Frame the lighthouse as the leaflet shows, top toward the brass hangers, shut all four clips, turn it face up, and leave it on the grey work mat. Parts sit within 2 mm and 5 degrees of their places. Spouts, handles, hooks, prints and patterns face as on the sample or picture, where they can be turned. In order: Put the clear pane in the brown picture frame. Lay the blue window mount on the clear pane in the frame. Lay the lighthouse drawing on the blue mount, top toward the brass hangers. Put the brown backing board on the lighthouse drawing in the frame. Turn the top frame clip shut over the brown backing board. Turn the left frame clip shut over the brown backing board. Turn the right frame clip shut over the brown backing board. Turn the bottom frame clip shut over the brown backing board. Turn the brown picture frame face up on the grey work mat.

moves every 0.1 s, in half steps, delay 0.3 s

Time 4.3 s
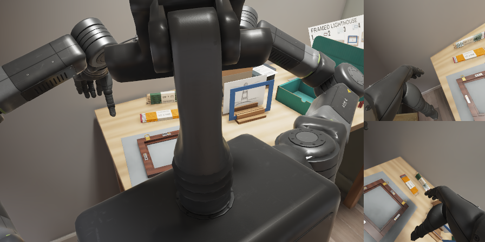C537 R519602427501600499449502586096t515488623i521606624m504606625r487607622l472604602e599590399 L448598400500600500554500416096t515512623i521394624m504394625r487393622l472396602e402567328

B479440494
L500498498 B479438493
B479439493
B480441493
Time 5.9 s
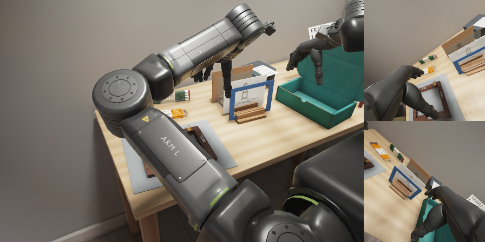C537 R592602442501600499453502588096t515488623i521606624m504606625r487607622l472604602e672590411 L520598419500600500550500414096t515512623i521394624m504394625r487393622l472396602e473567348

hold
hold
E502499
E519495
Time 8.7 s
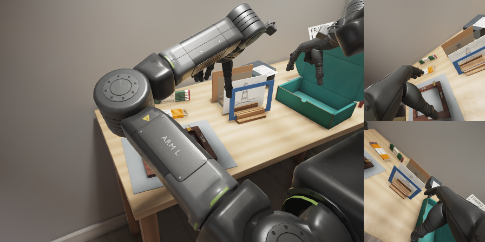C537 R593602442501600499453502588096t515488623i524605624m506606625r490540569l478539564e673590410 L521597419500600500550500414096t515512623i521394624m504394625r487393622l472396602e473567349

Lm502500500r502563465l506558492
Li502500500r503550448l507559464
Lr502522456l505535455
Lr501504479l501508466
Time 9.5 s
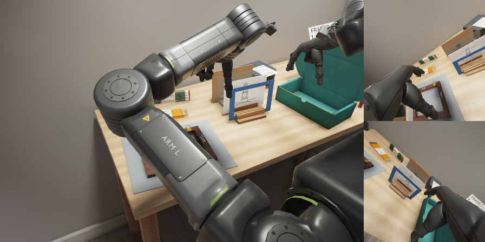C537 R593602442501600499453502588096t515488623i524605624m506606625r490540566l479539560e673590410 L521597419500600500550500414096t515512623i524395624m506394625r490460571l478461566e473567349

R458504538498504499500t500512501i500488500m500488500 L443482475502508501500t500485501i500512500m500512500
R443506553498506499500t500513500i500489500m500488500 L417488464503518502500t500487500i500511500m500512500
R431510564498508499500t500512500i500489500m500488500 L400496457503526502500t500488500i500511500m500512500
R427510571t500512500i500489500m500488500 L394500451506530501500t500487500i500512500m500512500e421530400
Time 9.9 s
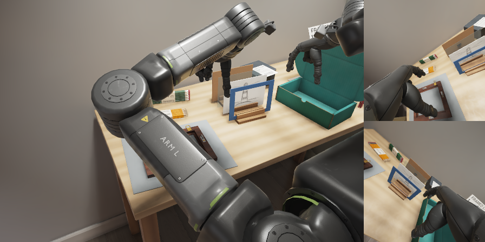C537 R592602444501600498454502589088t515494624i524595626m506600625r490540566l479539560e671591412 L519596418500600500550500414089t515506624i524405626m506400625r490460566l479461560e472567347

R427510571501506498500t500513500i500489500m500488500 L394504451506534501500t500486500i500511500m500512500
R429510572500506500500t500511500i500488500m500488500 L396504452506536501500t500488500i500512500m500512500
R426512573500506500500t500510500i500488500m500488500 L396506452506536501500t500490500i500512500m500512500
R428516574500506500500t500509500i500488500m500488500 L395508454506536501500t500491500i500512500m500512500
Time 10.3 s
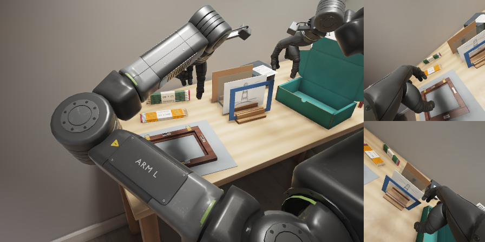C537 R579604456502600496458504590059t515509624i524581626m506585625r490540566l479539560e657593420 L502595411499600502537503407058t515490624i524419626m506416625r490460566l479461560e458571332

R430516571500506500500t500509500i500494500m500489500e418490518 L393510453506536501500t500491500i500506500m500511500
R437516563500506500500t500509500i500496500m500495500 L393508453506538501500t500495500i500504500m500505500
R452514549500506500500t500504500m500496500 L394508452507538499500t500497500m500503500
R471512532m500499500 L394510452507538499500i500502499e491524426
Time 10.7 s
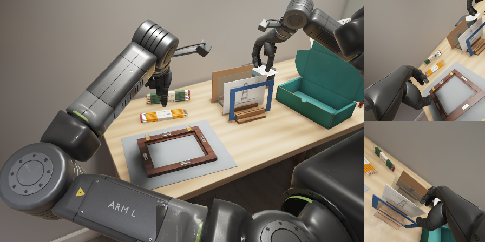C537 R565607470502600495461505592032t515522625i524567626m506570625r490540566l479539560e640593425 L482597403499600507514507401030t515477624i524433626m506430625r490460566l479461560e447579312

R486508517t500503499i500497499m500496499r500501499l500500499 L395512454507540499500t500494499i499504499m500504499r500500499l500500499e496518442
R495504509t500502500i500499500m501500500r500501500 L400510457507540499500t500499500i500501500m500501500r501500500l499500500
L408510459507540499500t500496499i500501500m500502499r500500499l500500499
Ri500501500m500501500 L419510464505536498500t500501500i500498500m500499500r500500501l500500501
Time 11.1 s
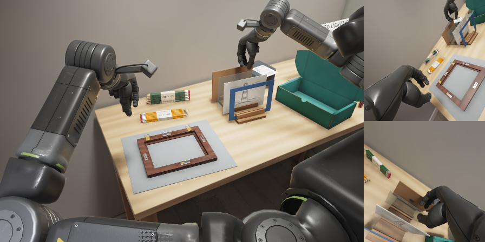C537 R555611480503600494464507593020t515529625i524563626m506563626r490540566l479539560e628591427 L461599394502599511489511401020t515472624i524437626m506436625r490460566l479461560e444586295

R501500498 L441506474504528500500
L463502484504518500500
L482500492502510501500
L493500496
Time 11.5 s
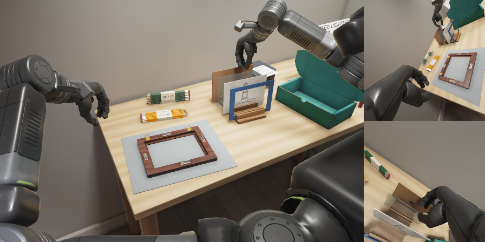C537 R554611482502600494464506593017t515531625i524562626m507563625r490541566l479539559e627592427 L442601386507599515464516408014t515468624i524439625m506439625r490460566l479461559e444589289

L499498497499502502500r500500499
L501498498
hold
L503498499500500500500
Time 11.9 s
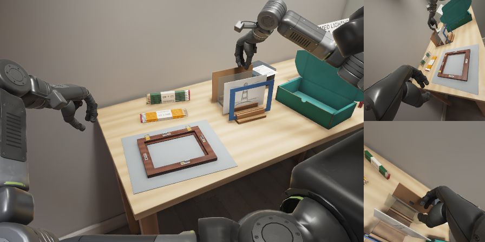C537 R554612482502600495464506593017t515531625i524563625m506563625r490541566l479539559e627592427 L436602384508598516456518412017t515469624i523437625m506438625r490460567l478461560e444589290

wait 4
R503498499
R506498501 L504494498
hold
hold
hold
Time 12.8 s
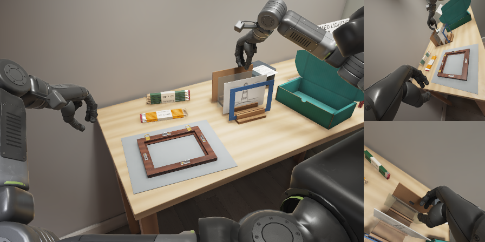C537 R554612482502600494464506593017t515531625i524563625m506563625r490541566l479539559e627592427 L436602384508598516456518412017t515469624i523437625m506438625r490460566l478461560e444589290

R504508498
R505520496500502500500
R507528495
R505528496
R504526498
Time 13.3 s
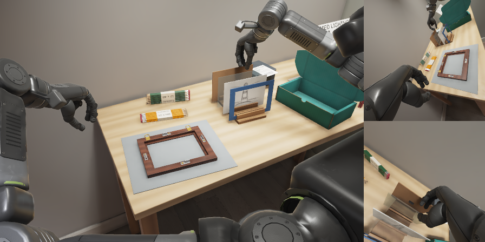C537 R555612482502600494464506593017t515531625i524563625m506563625r490541566l479539559e627592427 L436602384508598516456518412017t515469624i523437625m506438625r490460566l478461560e444589290

R502522497
hold
R501504498
hold
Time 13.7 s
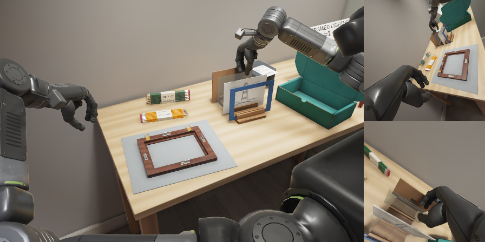C537 R555618481502600494465506594017t515531625i524563625m506563625r490541566l479539559e629595427 L437602384508598516456518412017t515469624i523437625m506438625r490460566l478461560e444589290

R503498499t500506500i500496500m500496500
hold
Rt500506500i500495500m500495500
Rt500505500i500495500m500495500
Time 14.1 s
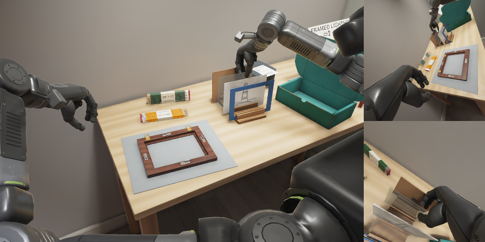C537 R555620481502600494465506594017t515531625i524563625m506563625r490541566l479539559e629596427 L437602384508598516456518412017t515469624i523437625m506438625r490460566l478461560e444589290

Rt500505500i500495500m500495500
Rt500505500i500495500m500495500
Rt500505500i500495500m500495500
Rt500505498i499499499m500499499
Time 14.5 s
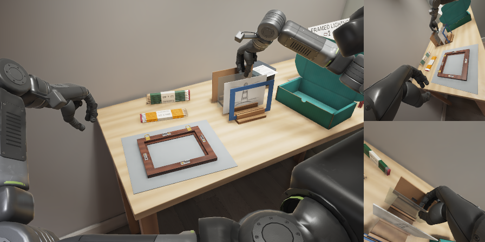C537 R555619481502600494465506594005t515537625i524558625m506557625r490541566l479539559e630596427 L437602384508598516456518412017t515469624i523437625m506438625r490460566l478461560e444589290

Rt501511496i499497498m500497498r500500498l500501498
Rt501517493i498494497m499495496r500500497l501500497
Ri498493497m499493496l501501497
Ri498492497m499492496r500500497l501501497
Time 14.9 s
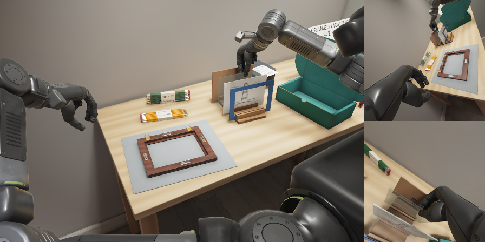C537 R555619481502600494465506594000t515540625i524554626m506554626r490541566l479539559e630596427 L437602384508598516456518412017t515469624i523437625m506438625r490460566l478461560e444589290

Rr500500497
Rl500500498
Rt502515494r500500497l500500498
R503496499
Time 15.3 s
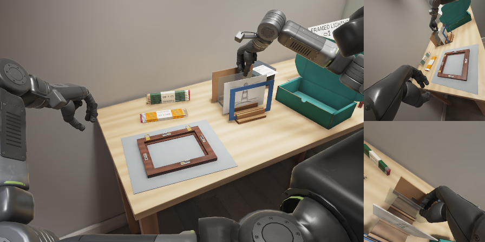C537 R555619481502600494465506594000t515542624i523554625m506554625r490541562l479540556e630596427 L437602384508598516456518412017t515469624i523437625m506438625r490460566l478461560e444589290

R502480501r499500497l500501498
R502462501
R500444500
R498434499r500501498l500501499
R494416499
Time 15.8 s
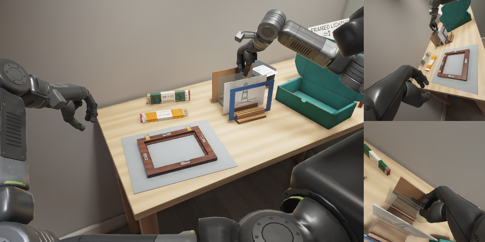C537 R555619481502600494465506594000t515542624i524554625m506554625r490541559l479540553e629596427 L437602384508598516456518412017t515469624i523437625m506438625r490460566l478461560e444589290

R490400494500498500500
R479394484497496498500
R467396472495496497500r500502499e444428493
R450406458493494496500e436432487
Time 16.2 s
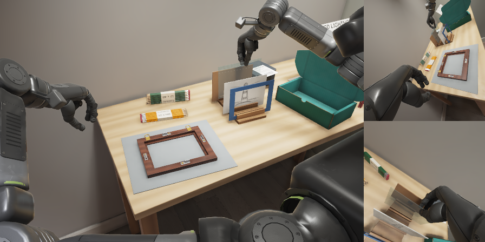C537 R555607482502600494465506594000t515542624i524554625m505554625r490541557l478542552e626590427 L437602384508598516456518412017t515469624i523437625m506438625r490460566l478461560e444589290

R439422445493494496500e431438484
R428442432490492497500
R425460425489492496500
R420478422489490496500
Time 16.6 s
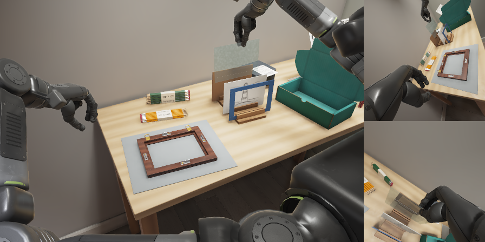C537 R548587477504600491463509592000t515542624i524554625m505554625r490543556l478542551e616577426 L437602384508598516456518412017t515469624i523437625m506438625r490460566l478461560e444589290

R421492421490492494500
R419506420491492495500e441480474
R422516419490492497500e452472475
R424526420490492497500e450480474
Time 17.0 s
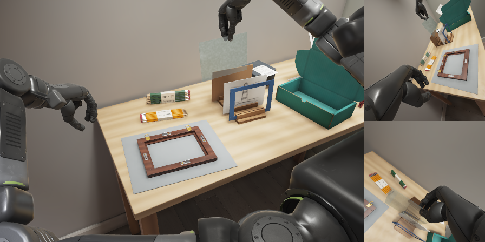C537 R533578463508599485458517589000t515542624i524554625m505554625r490543556l478542551e601569422 L436602384508598516456518412017t515469624i523437625m506438625r490460566l478461560e444589290

R426534424489492496500e440500473
R424540423490490494500e433512469
R427552426490492494500e433520469
R430556428491492495500e442520469
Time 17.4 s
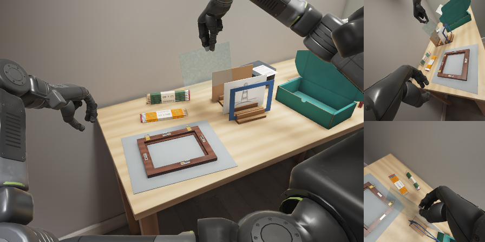C537 R518581447512597479454524585000t515542624i524554625m505554625r490543556l478542551e591565418 L436602384508598516456518412017t515469624i523437625m506438625r490460566l478461560e444589290

R436564431491492495500e449516469
R442572435491492495500e457512471
R446578442491492495500e460504468
R456586452493494496500e465512476
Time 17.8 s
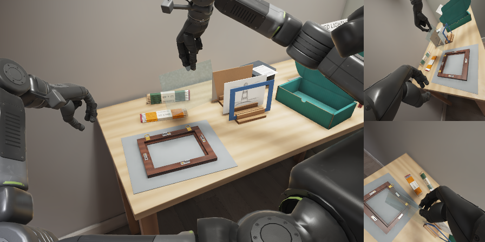C537 R503591433517595473450532581000t515542624i524554625m505554625r490543556l478542551e579568412 L436602384508598516456518412017t515469624i523437625m506438625r490460566l478461560e444589290

R465586464492494498500e471522481
R482570478
R493548489496498500500
R502524497500498500500
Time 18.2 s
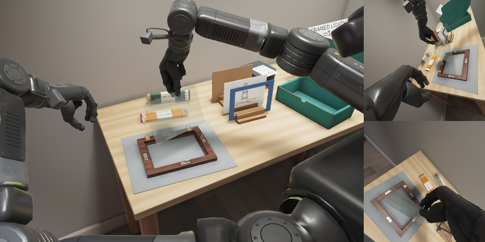C537 R491606421522593469447538576000t515542624i524554625m505554625r490543556l478542551e571569406 L436602384508598516456518412017t515469624i523437625m506438625r490460566l478461560e444589290

R504510498
R503502499
hold
R503498499
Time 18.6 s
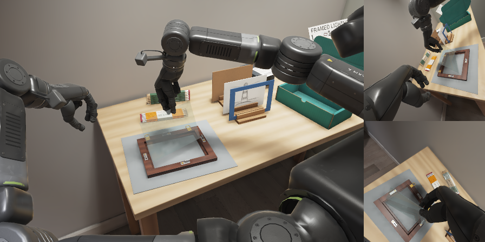C537 R489617418524591467446541574000t515542624i524554625m505554625r490543556l478542551e569574406 L436602384508598516456518412017t515469624i523437625m506438625r490460566l478461560e444589290

hold
hold
hold
Rt501514495
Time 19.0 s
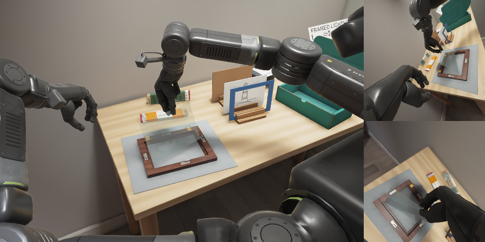C537 R489618418524592468446540574000t515542624i524554625m505554625r490543556l478542551e569574406 L436602384508598516456518412017t515469624i523437625m506438625r490460566l478461560e444589290

hold
R505496498
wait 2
R503498499
hold
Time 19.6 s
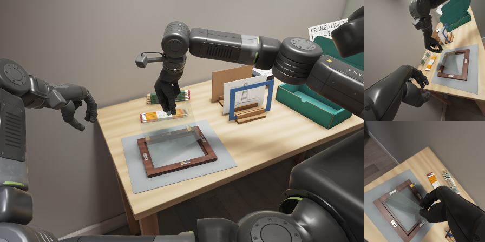C537 R489618418524592468446540574000t515542624i524554625m505554625r490543556l478542551e569574406 L436602384508598516456518412017t515469624i523437625m506438625r490460566l478461560e444589290

R503504499497500501500
R504512498496500502500
R506516497497500505500
R506516497
R507512495499504502500
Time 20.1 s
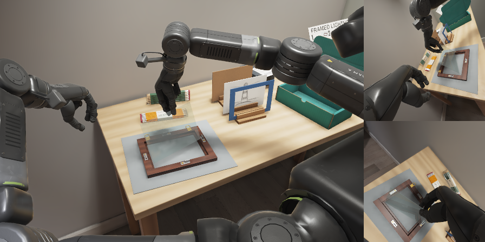C537 R489618418524591467446541573000t515542624i524554625m505554625r490543556l478542551e569575406 L436602384508598516456518412017t515469624i523437625m506438625r490460566l478461560e444589290

R509508492500508500500
R514504487500514500500
R520500481500520500500
R525498480500526500500
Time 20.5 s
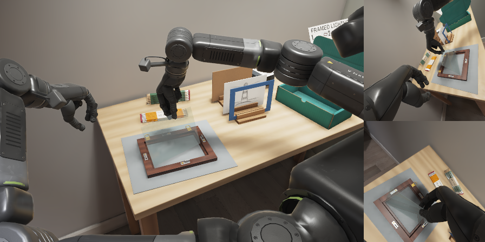C537 R489622417522591465446541574000t515542624i524554625m505554625r490543556l478542551e571577409 L437602384508598516456518412017t515469624i523437625m506438625r490460566l478461560e444589290

R528498475500530500500
R526498478500528500500
R523498479500524500500e514492508
R517500487500516500500
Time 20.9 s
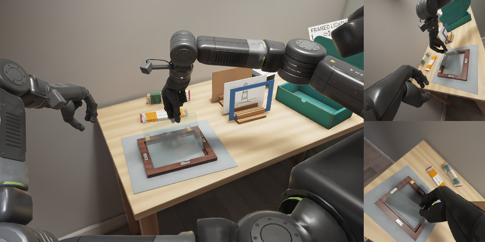C537 R493622414516591463457540581000t515542624i524554625m505554625r490543556l478542551e574577411 L436602384508598516456518412017t515469624i523437625m506438625r490460566l478461560e444589290

R510502490
R506504494500504500500
hold
hold
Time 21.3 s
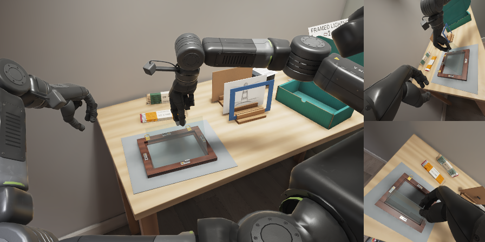C537 R496623410511592461469540586000t515542624i524554625m505554625r490543556l478542551e578576413 L436602384508598516456518412017t515469624i523437625m506438625r490460566l478461560e444589290

hold
R503498499t500508498i499496499m500497499
R502500501t499500500i500499500m500499500
Rt500499500i500501500m500501500
R503502499t500498500i500502500m500502500
R503500499i500503500m500503500
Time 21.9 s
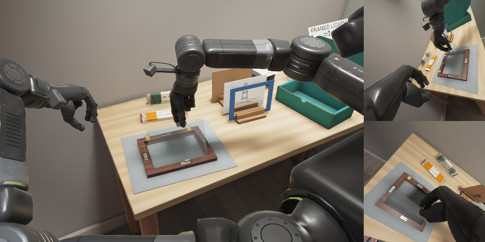C537 R496623410510592461470540587000t515541625i524554625m506554625r490543556l478542551e578576414 L436602384508598516456518412017t515469624i523437625m506438625r490460566l478461560e444589290

R503496502501500498500t500498500i500503500m500503500
R502496505503500499500t500491500i500508500m500508500r500498504l500498502
R500500504505500498500t500486500i500513500m500513500l501498503
R500504504507500499500t500482499i500517500m500517500r500498507l501498506
